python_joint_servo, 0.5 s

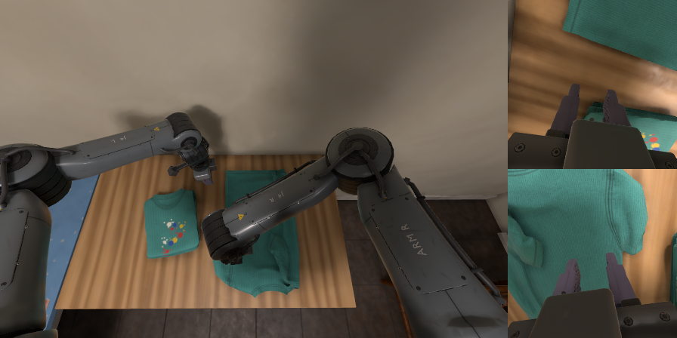R joints 85 -6 -114 111 -70 -13 20, 247 51 116, 0 -1 -100, -10 99 -1, 36. L joints 83 30 -106 88 -70 -5 69, 498 174 115, 0 0 -100, -98 -20 0, 33. Torso joints 644. Base. Head 0 66. Camera 220 0 814, 41 0 -91, 0 -100 0
right.servo_j([1.484, -0.111, -1.994, 1.937, -1.222, -0.222, 0.357])
right.gripper.move(0.036)
left.servo_j([1.443, 0.531, -1.845, 1.536, -1.228, -0.094, 1.202])
left.gripper.move(0.033)
torso.move(0.644)
base.move(0.000, 0.000, 0.000)
head.move(0.000, 1.150)

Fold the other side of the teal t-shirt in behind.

right.servo_j([1.445, -0.207, -2.011, 1.847, -1.230, -0.216, 0.355])
left.servo_j([1.389, 0.477, -1.809, 1.426, -1.210, -0.099, 1.509])
torso.move(0.646)
